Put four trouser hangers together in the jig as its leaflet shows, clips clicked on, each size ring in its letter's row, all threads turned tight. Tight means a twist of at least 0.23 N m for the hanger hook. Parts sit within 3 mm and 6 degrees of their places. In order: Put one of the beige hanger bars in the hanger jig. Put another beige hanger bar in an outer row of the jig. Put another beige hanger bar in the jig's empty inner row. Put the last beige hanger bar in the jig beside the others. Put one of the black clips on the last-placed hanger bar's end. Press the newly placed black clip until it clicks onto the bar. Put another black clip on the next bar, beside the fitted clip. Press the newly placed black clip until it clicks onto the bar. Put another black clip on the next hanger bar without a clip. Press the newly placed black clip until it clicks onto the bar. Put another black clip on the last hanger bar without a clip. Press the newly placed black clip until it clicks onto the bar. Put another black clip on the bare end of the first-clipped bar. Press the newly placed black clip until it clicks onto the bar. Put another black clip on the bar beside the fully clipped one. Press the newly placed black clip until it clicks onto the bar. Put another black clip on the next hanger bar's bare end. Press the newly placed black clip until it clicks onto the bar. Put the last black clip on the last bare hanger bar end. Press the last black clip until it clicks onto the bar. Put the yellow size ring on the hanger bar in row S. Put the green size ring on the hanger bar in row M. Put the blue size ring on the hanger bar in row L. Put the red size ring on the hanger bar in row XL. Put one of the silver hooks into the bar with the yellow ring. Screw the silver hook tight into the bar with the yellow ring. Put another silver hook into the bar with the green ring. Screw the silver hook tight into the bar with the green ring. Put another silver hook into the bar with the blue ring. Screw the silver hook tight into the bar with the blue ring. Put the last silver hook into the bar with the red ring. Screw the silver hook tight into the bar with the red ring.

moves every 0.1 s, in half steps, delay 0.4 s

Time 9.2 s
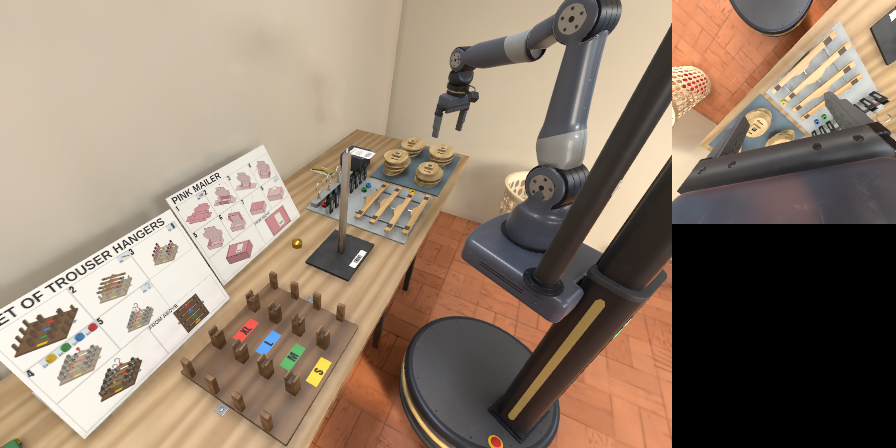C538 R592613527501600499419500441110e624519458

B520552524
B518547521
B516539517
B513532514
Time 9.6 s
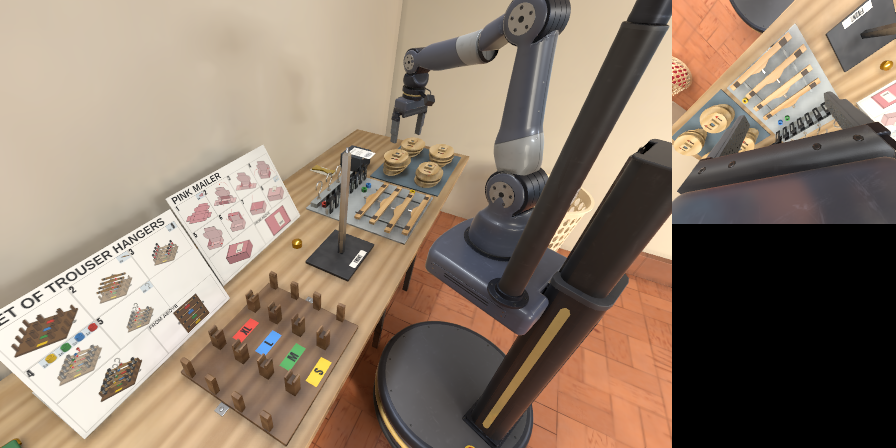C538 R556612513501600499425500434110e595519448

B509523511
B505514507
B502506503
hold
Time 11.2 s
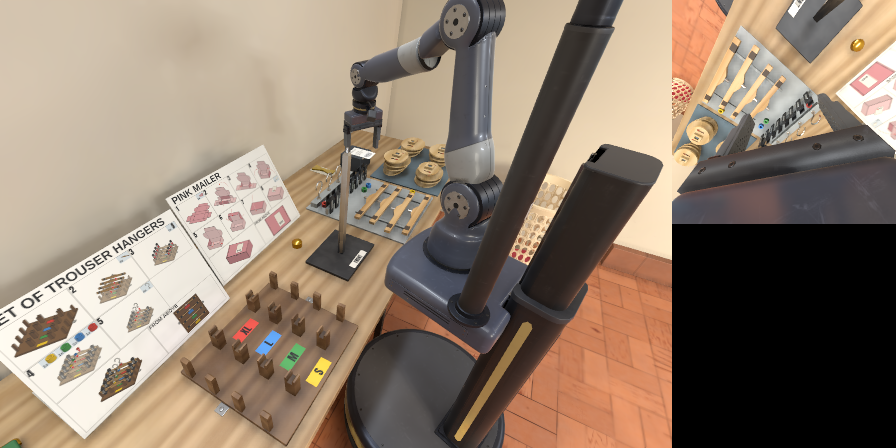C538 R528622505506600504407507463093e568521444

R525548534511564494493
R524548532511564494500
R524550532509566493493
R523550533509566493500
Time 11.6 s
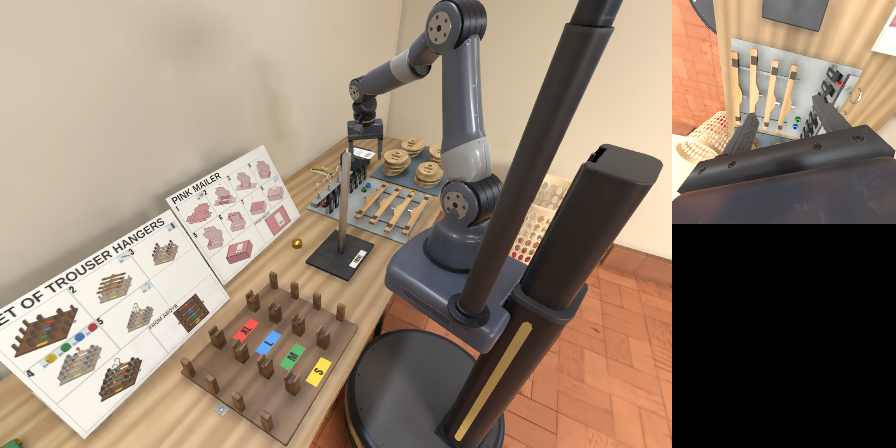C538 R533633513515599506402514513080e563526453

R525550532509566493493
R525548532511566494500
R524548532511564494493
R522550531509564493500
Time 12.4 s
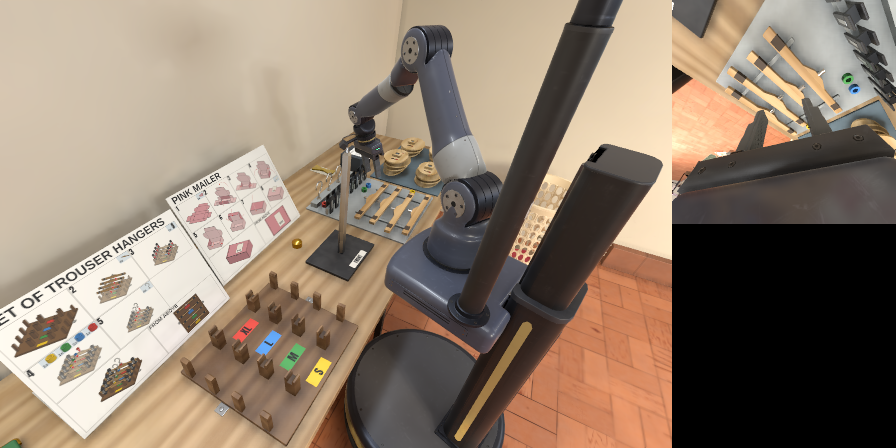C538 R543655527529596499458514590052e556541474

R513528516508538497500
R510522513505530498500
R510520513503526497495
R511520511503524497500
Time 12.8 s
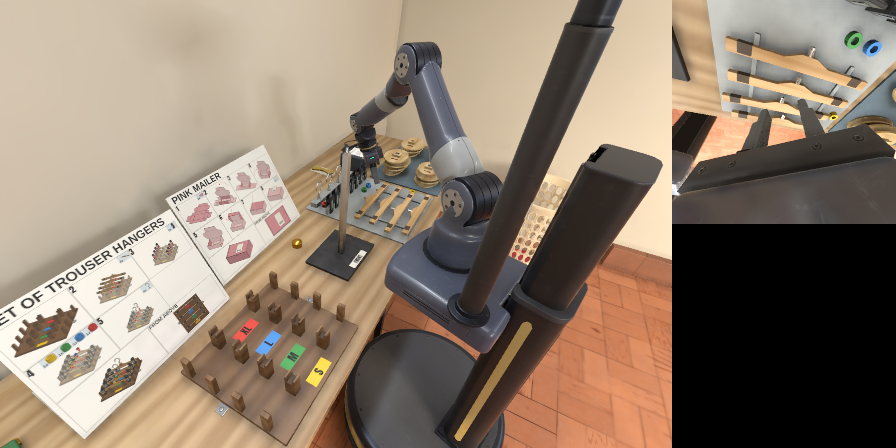C538 R547664533531595491502509600041e555550483

R509520510505524498497
R509524510505526498500
R509526510503524497500
R509530510503524497500
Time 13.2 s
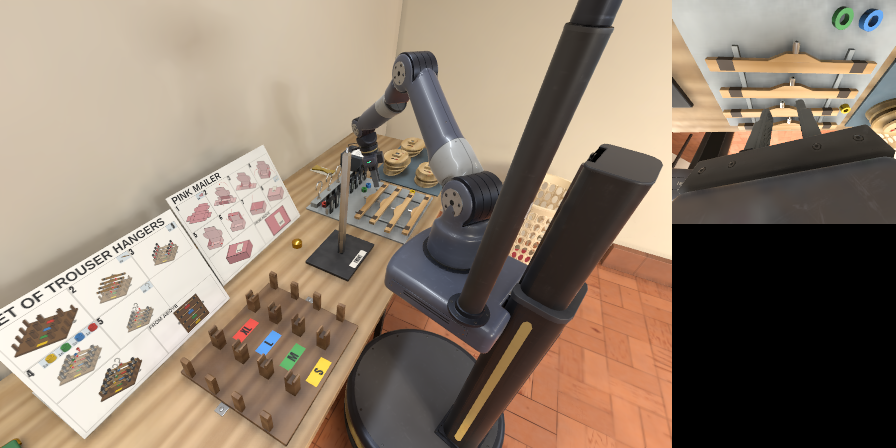C538 R549669536531594488523505597036e555556488

R507532509503522499497
R506532507503516499500
R503530503503510499500
R502516501
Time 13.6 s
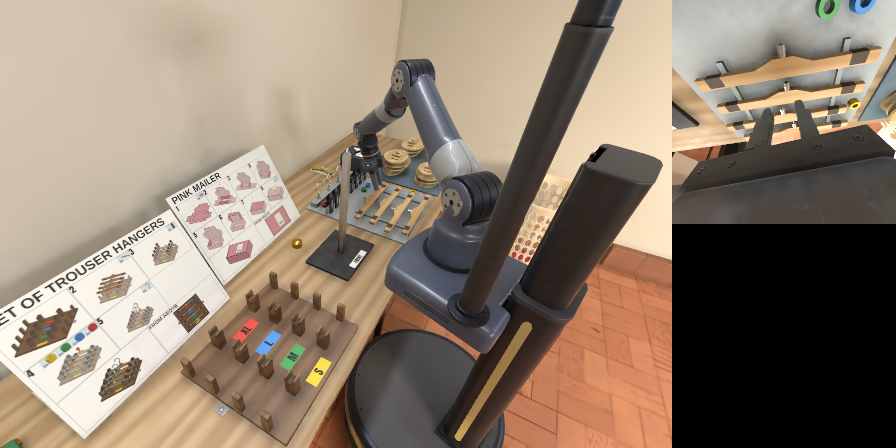C538 R551675539531594485541502591033e556561492

hold
hold
hold
hold
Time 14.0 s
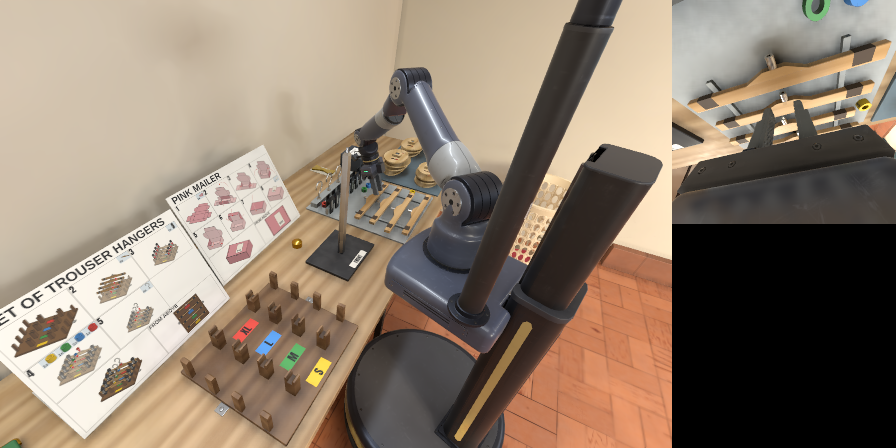C538 R551681540530594483548500588030e555566494

hold
hold
R501498498
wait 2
R503508497
R505522498
R508536497
R508544497498502499500
R508538497
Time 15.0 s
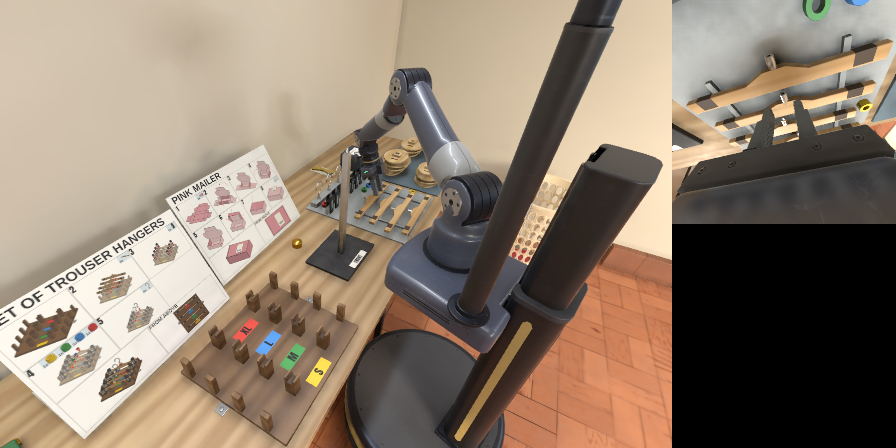C538 R551681540530594484548500588030e555566495

R506528496500500500500
R503514497
hold
hold
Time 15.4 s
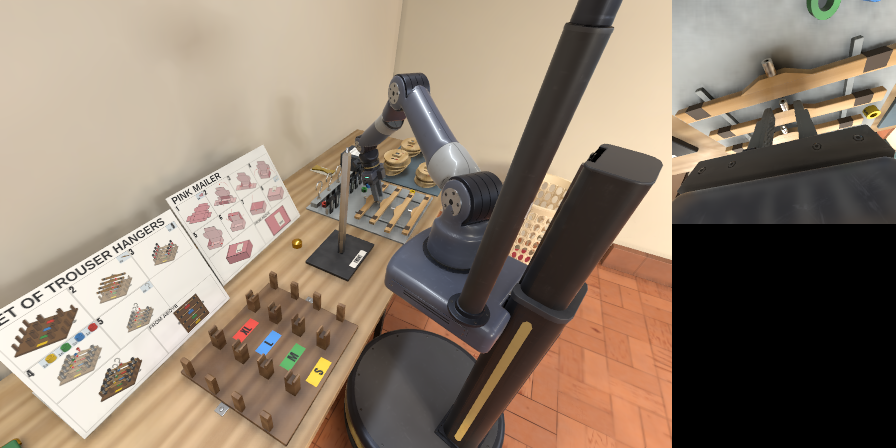C538 R553689540531594482549501587030e555572497

hold
R501498498500500500470
hold
hold
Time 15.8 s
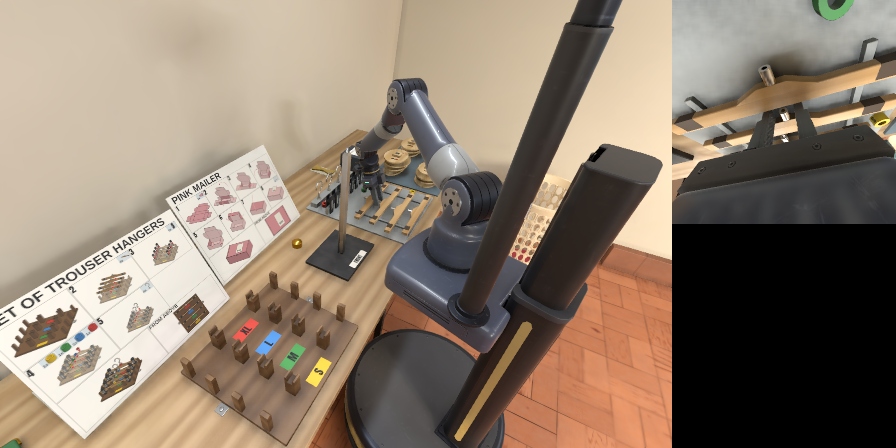C538 R553692539531594483548500588030e555574498

hold
hold
hold
hold
hold
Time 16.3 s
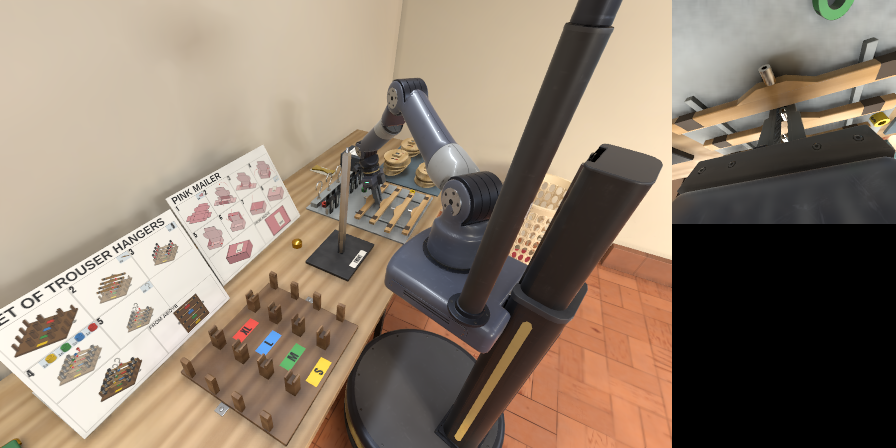C538 R553692539531594483548500588011e555574498

R500484500
R501466498
R502440494500496500500
R504420491498492499500
R504420484496486498500
R507428477495478496500
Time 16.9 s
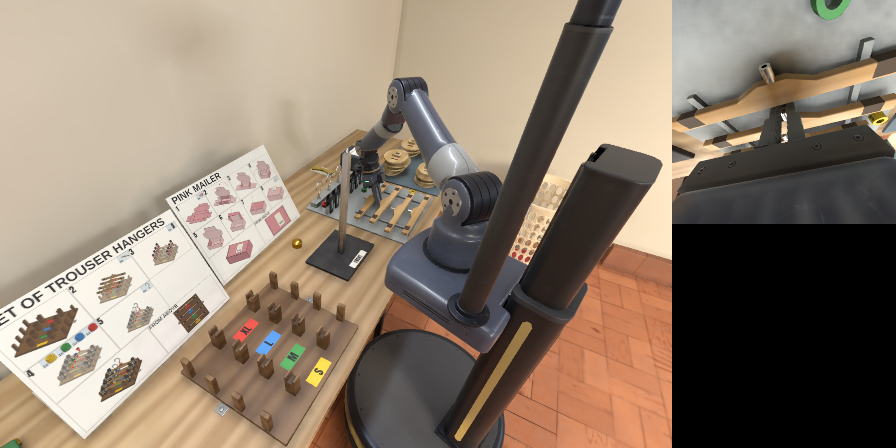C538 R553689539531594483548500588011e555571497

R511436470496470494500
R510436465494464493500
R511426457492452492500
R511418453491442490500
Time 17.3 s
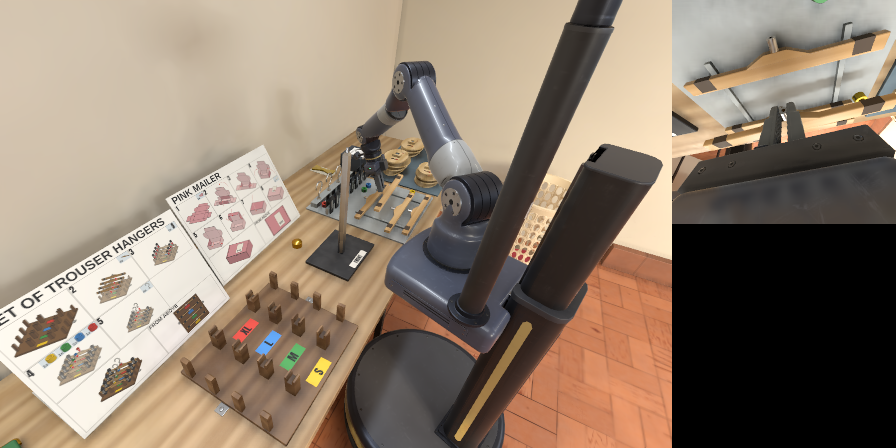C538 R554673536533593484538502592011e557558490

R510414454489438489500
R504420460490438487500
R495424472491436485500
R483430484495436487500
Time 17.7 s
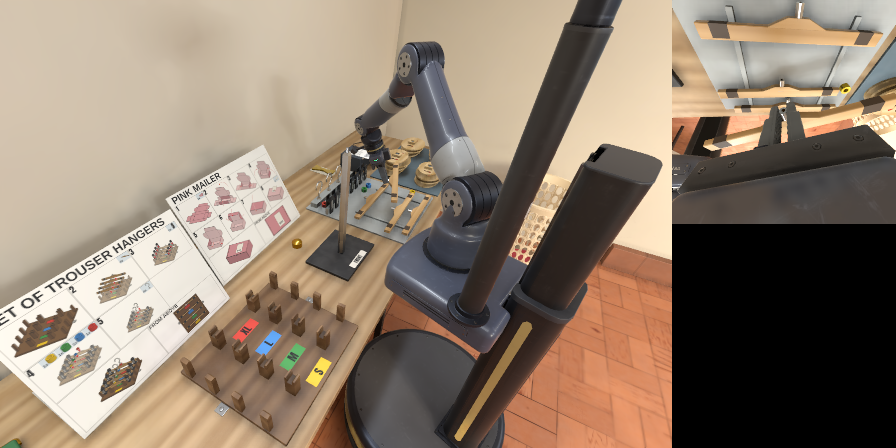C538 R556657528543590494504505600011e557544478

R467434501495436485500
R452438512497436486500
R438444518498436484500
R428446517501436483500
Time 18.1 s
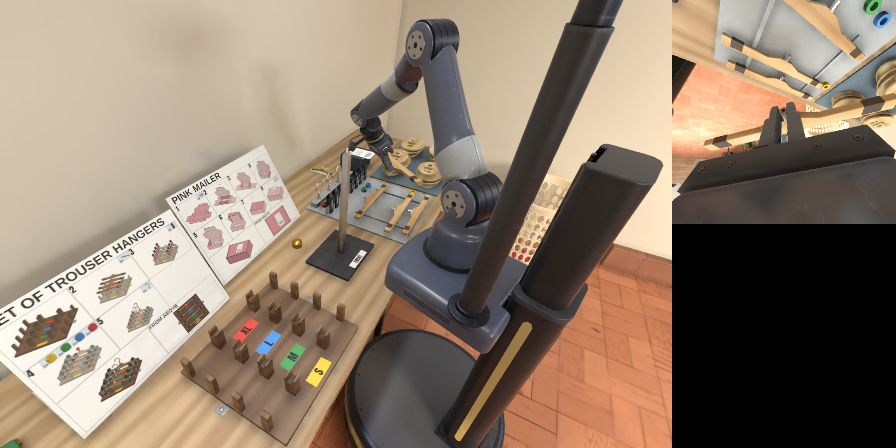C538 R555641522550586511459513590011e558533463

R420452514501438481500
R411454510501438481500
R403458503500438478500
R394462495501438477500
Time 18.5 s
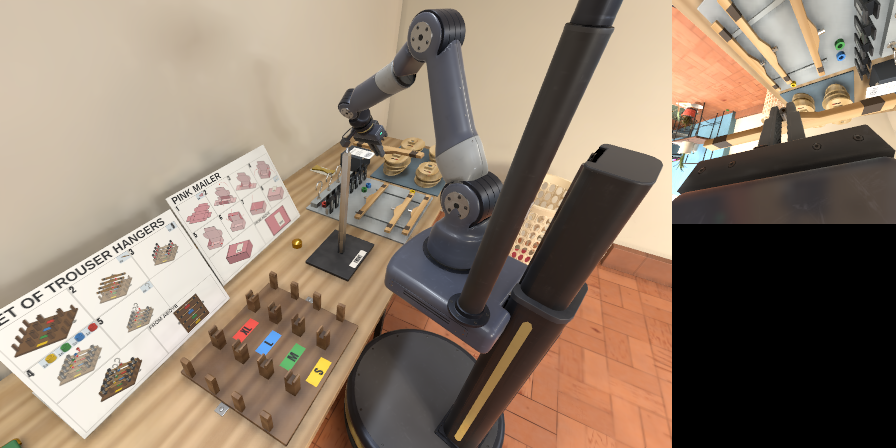C538 R542629525549580534423521561011e556529455

R391466485504440476500
R389470475504440476500
R386472461503440473500
R386476450505442472500
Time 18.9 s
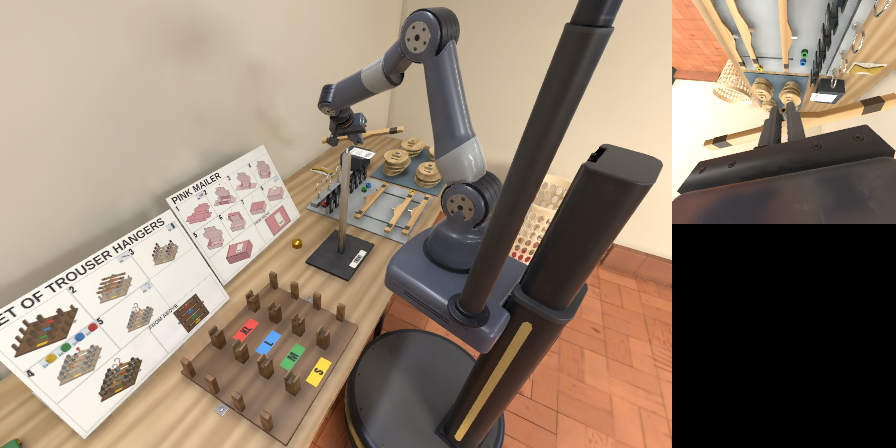C538 R521620526541573555409536520011e550529449

R388480436505440472500
R399486425506442470500
R411488413507442468500
R421492404508444466500
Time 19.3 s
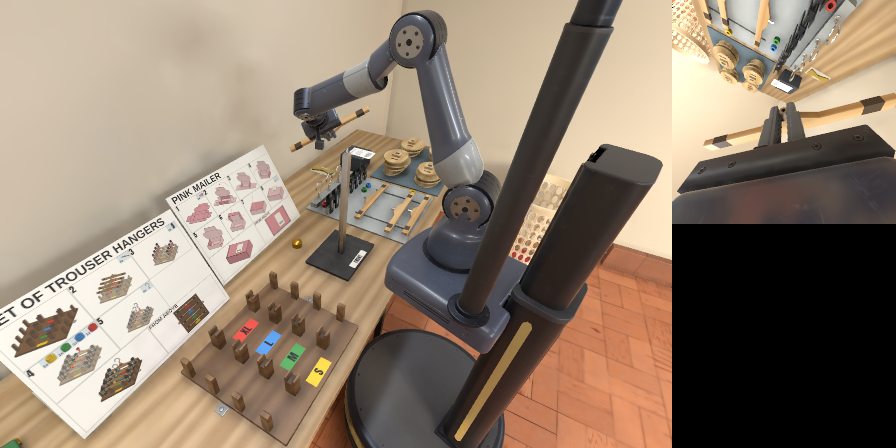C538 R499614519528565570415552486011e545529444

R430494397508446464500
R436498393510446465500
R440500388512446466500
R446504384515446465500
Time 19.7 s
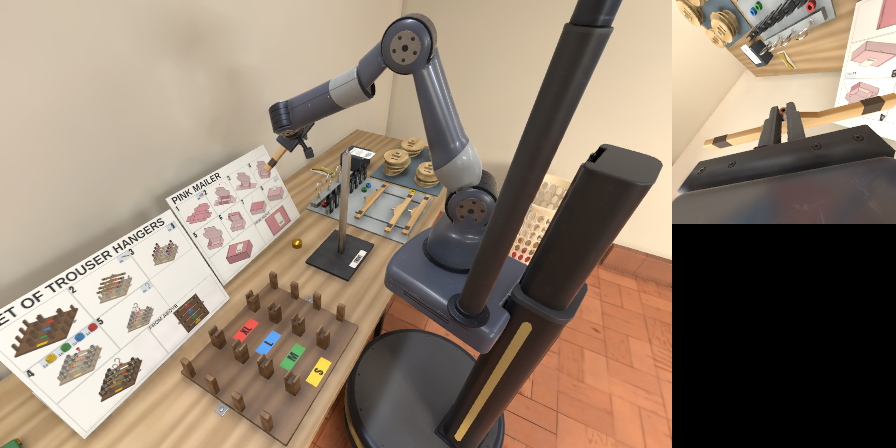C538 R475611499506556583448573455011e539530432

R455508386515448465500
R462512384517448464500
R474514387519450465500
R485518390522450464500
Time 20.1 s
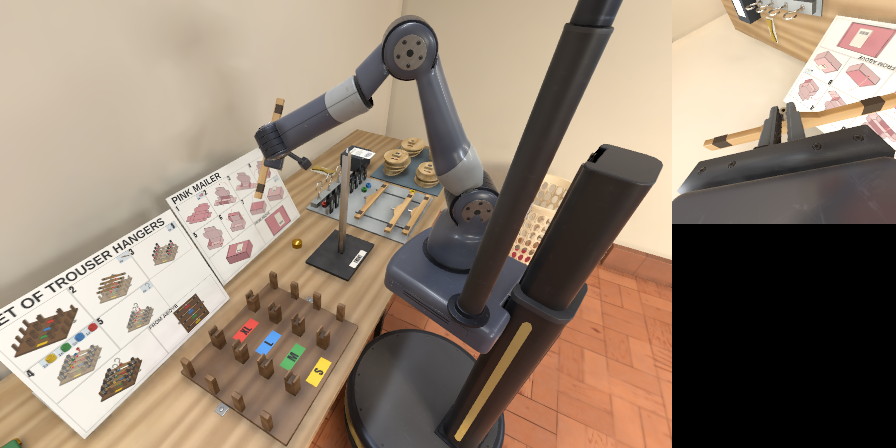C538 R462612475486549586490586450011e536530421

R496522394524452462500
R501526399524452462500
R508530399527452461500
R512534405528454464500
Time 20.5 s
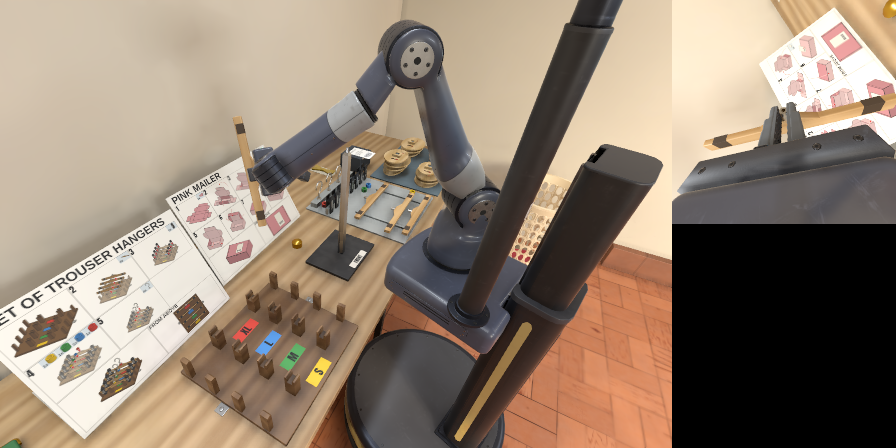C538 R456615450466543584531589467011e536531410

R514538410528456464500
R517542414531456463500
R515546417533456464500
R515550417534456465500
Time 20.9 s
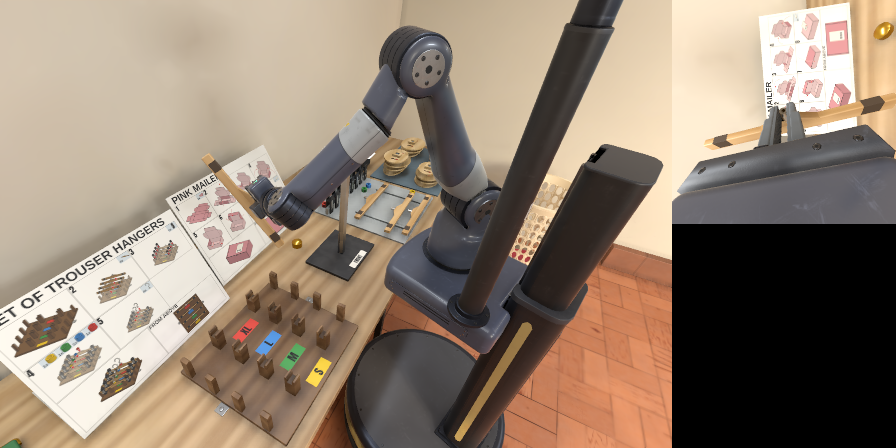C538 R457621428449538577561579501011e536533401

R514554421535456467500
R510558424537458468500
R507558425536460472500
R503554432532464476500
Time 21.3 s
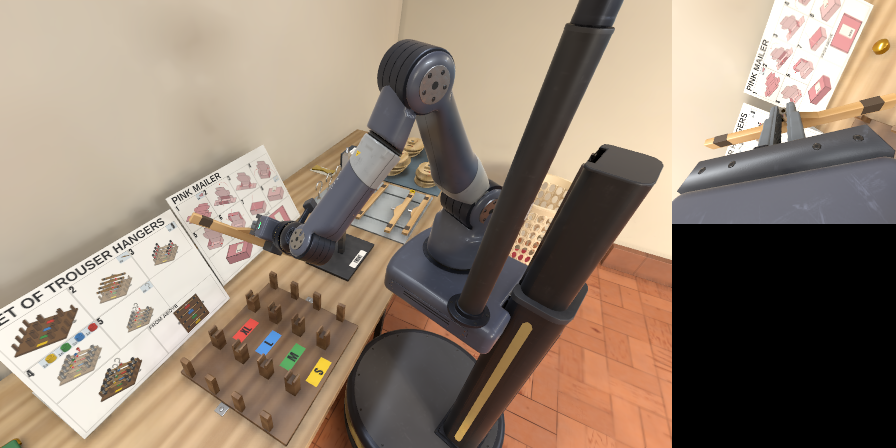C538 R460632409435536567573555541011e535537390

R501546446523472481500
R501538457519478486500
R498534462515482489500
R498538464515482491500
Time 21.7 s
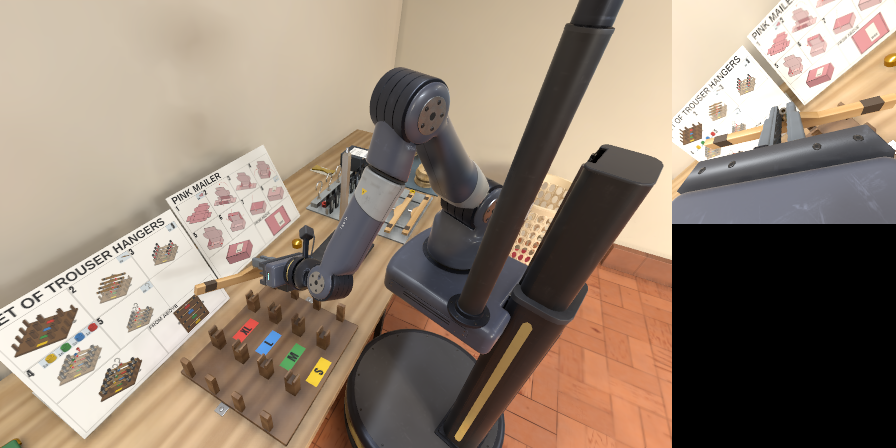C538 R461644393425534556565524572011e532545379

R498546464514484493500
R497552466513486495500
R498546478509490495500
R499536491503494497500
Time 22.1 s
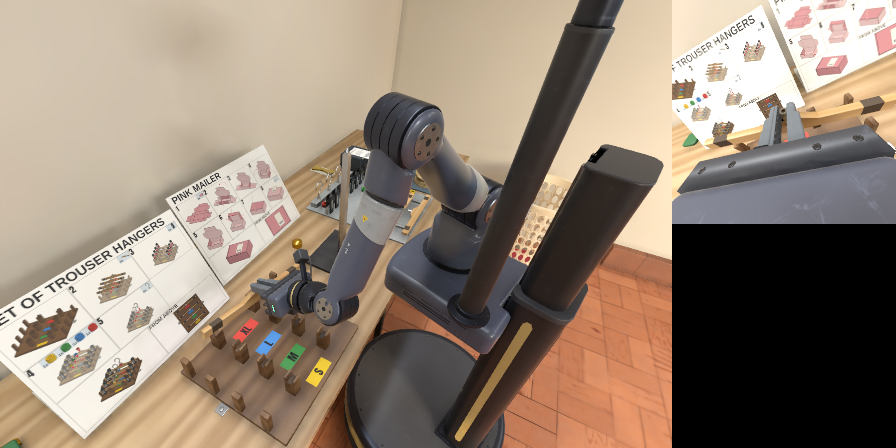C538 R461652384420535549554508584011e529552373

R501518498
R502506501
hold
hold
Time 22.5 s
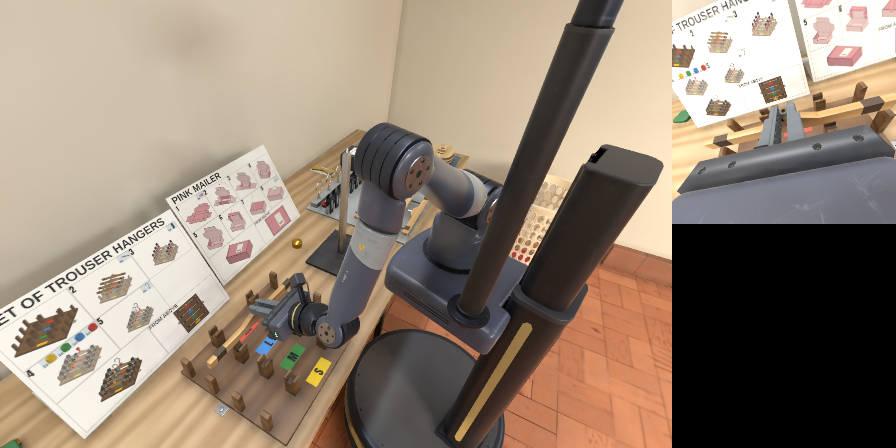C538 R460662379417534545548500588011e526561367

hold
hold
R501498503
R500498504
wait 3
R500500506497500497500
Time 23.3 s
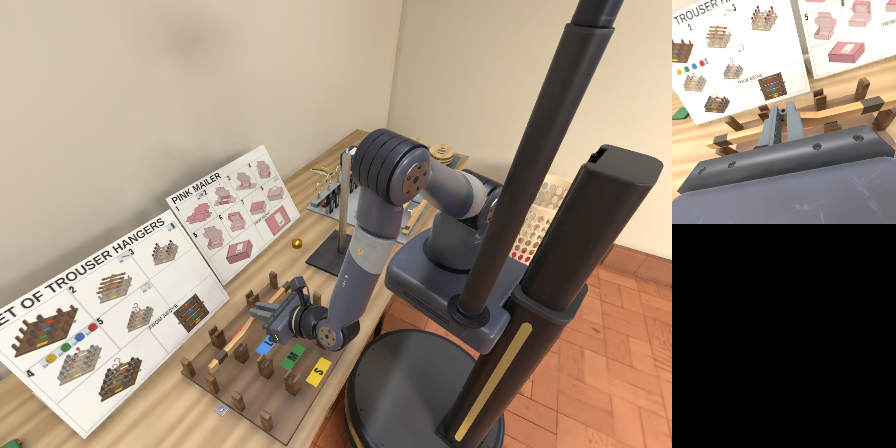C538 R460663379417534545548501588011e526562367

R496502509495500496500
R497506507494500498500
R499512502496500500500
R502516501495500502500
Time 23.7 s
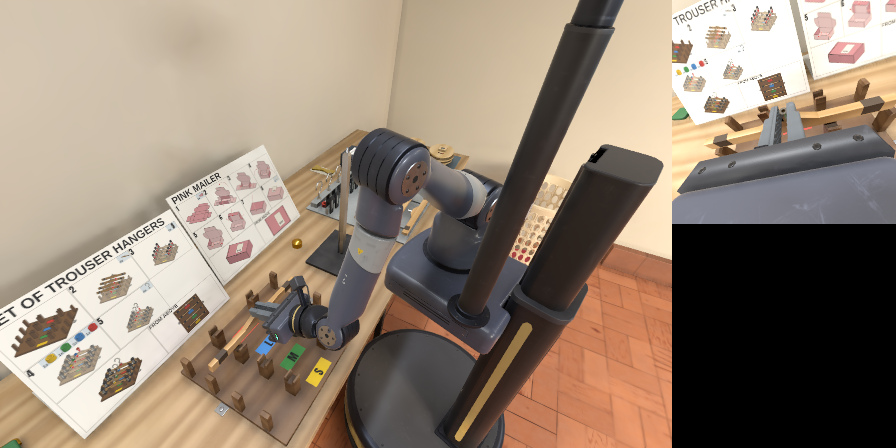C538 R460663379418535545548501588011e526562367

R501516503
R502516505497500501500
R503516508
R504512506503500499500
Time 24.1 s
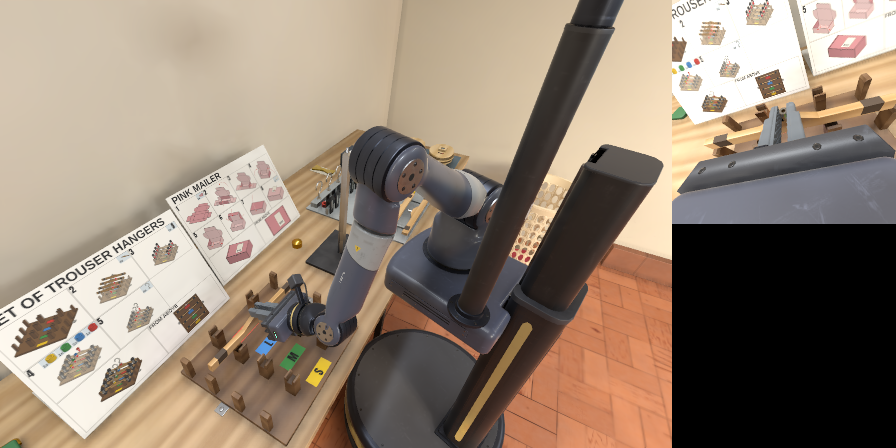C538 R459666380418537543548504588011e525562368

R503510503505500498500
R502510501506500496500
R500510500506500496500
hold
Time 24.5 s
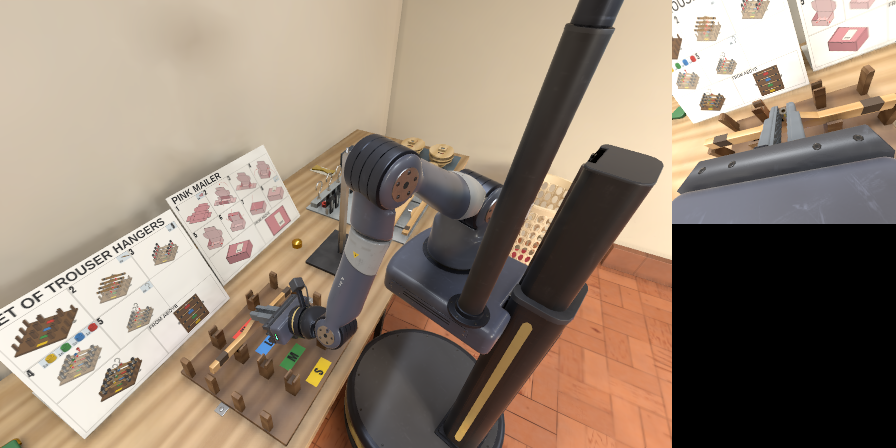C538 R459669380418537543547504588011e523565368

R502502501
hold
hold
R502500501500500500511
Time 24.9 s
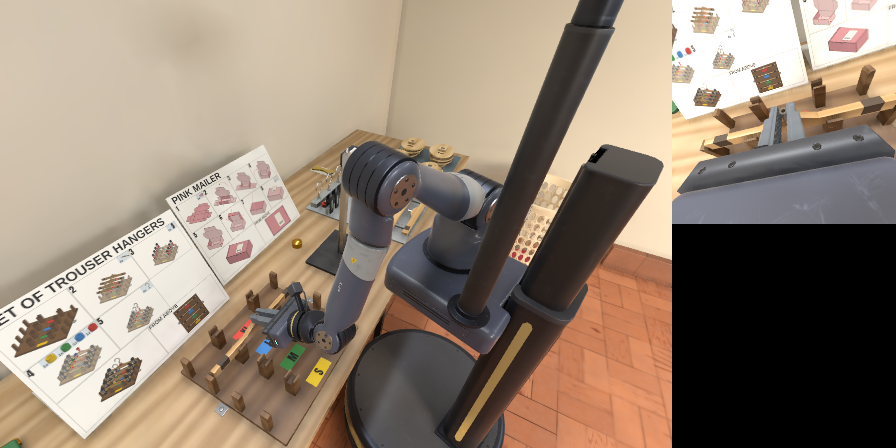C538 R459671380418537544547500588011e523567367

hold
hold
hold
hold
hold
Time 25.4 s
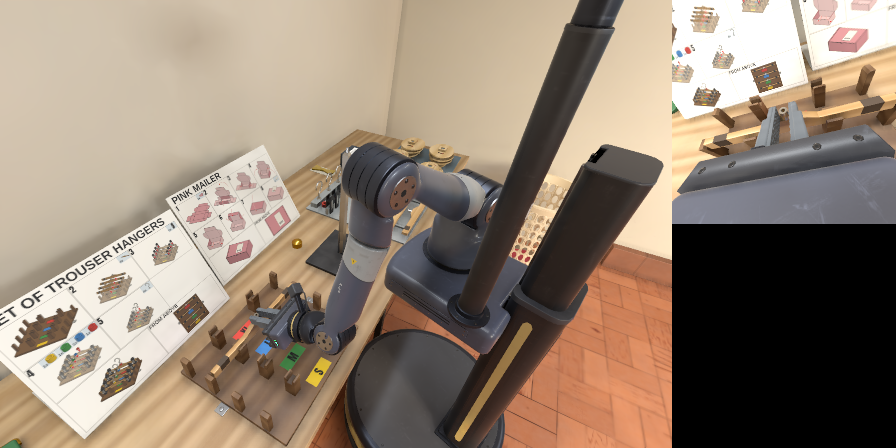C538 R459671380418537544547500588022e523567366

R504484500
R511468500500502500500
R521450513497510501500
R529438534496520500500
R535444573494536504500
R538458611491550505500
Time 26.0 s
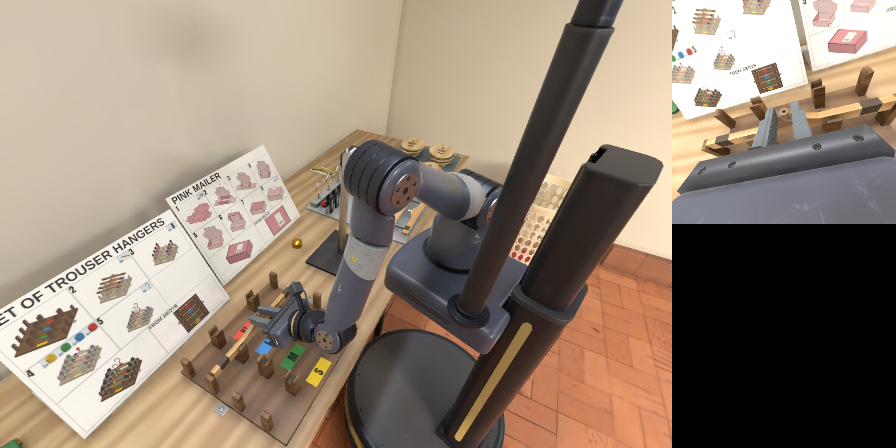C538 R460669380418537544548500588022e523566367

R538462627491556505500
R535458629491558505503
R534458627489558506500
R534454627489556506500
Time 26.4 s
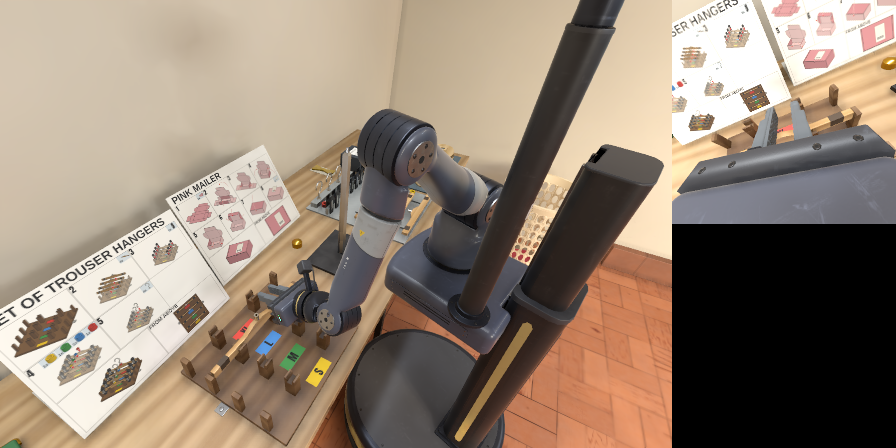C538 R467657394431538561568505573022e527554373

R533454624491554505500
R533454624491556505500
R532454620491556505500
R532454622491556505500
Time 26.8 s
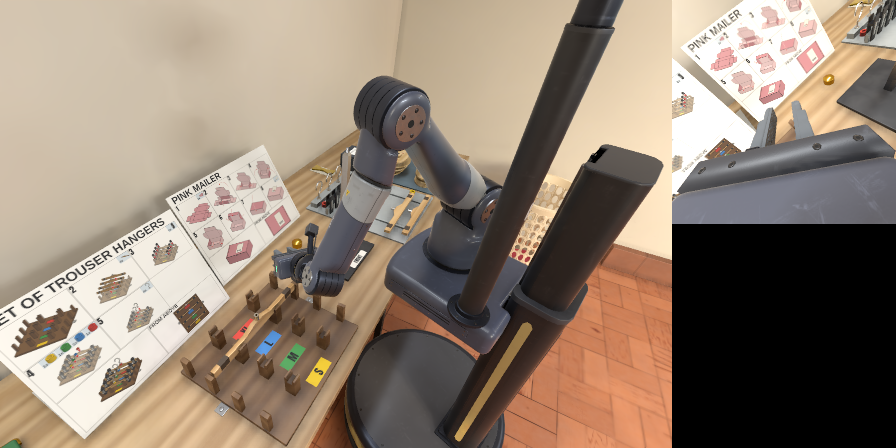C538 R474648422459542581591513539025e527545388

R535458619491556505500
R536460615491556507500
R541462615491556507500
R545468614491558505503
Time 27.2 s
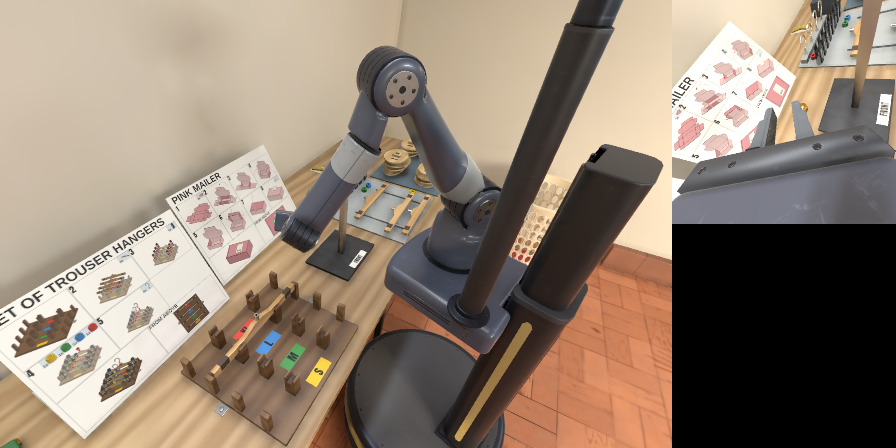C538 R481638448494547588598517498025e528538406

R551474617491560505500
R555482612489560506500
R564490607489562506500
R570502601491562505500
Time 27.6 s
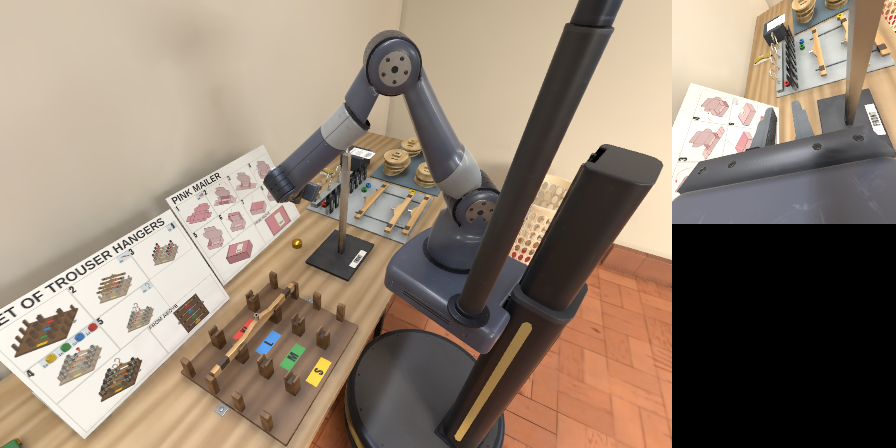C538 R489630473528554579587520455025e529536422

R575514594491560505500
R583526591489560506500
R587538578491556507500
R593548569491556505500
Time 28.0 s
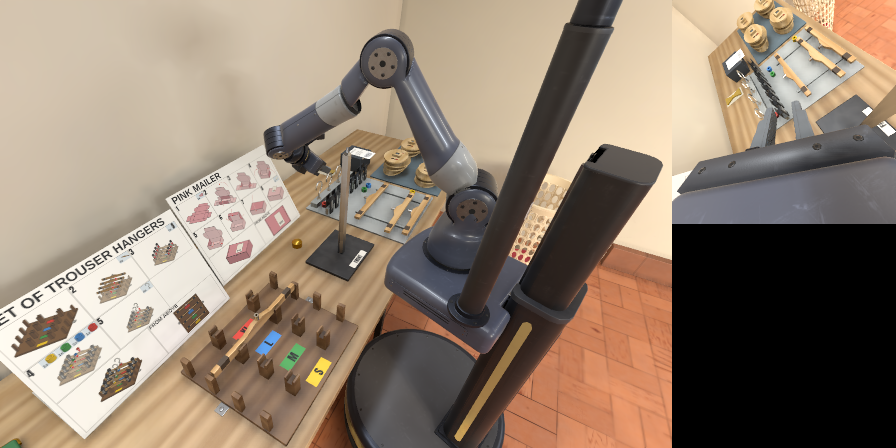C538 R502629496557562554557517420028e529539440

R593556558491550505500
R593566552491548505500
R591570540494544504500
R592574534494540504500
